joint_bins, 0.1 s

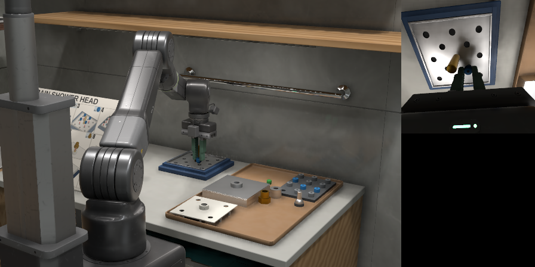R joints -22 65 46 0 69 22, 722 203 54, 0 -1 -100, 1 -100 0, 16. Torso joints 476. Base. Camera -892 -849 677, 81 52 -27, 55 -84 1

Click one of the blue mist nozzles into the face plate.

128 128 129 128 128 128 0 128 128 128 128
